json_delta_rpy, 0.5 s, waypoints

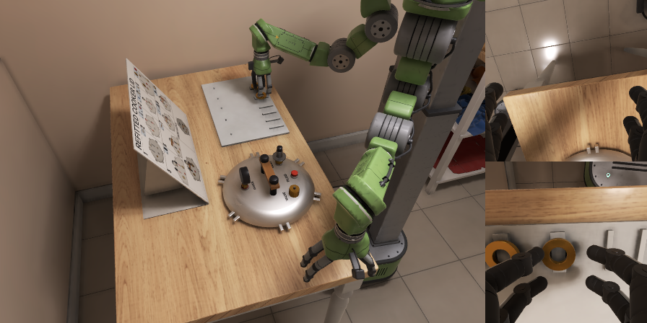R 364 -333 830, 0 1 -100, -10 99 1, 44, tips 18 -30 147, 18 30 147, -18 29 146, -18 -29 147. L 356 552 938, 0 -1 -100, 100 -8 0, 126, tips 18 74 147, 18 -74 147, -18 -74 147, -18 74 147. Base. Camera 613 937 1730, -8 -69 -72, -99 15 -3

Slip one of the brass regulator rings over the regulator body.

{"right": {"position": {"x": -3.3, "y": -10.1, "z": -12.0}, "rotation": {"roll": -0.5, "pitch": 0.1, "yaw": 0.0}, "grip": 0.34, "thumb": {"thumb_x": 0.1, "thumb_y": 0.7, "thumb_z": 0.0}, "index": {"index_x": 0.0, "index_y": 0.0, "index_z": -0.1}, "middle": {"middle_x": 0.0, "middle_y": -0.1, "middle_z": -0.1}, "ring": {"ring_x": 0.0, "ring_y": 0.4, "ring_z": 0.0}}, "left": {"position": {"x": 0.0, "y": 0.2, "z": -0.1}}, "base": {"forward": 0.0, "left": -0.1, "turn_left": 0.0}}
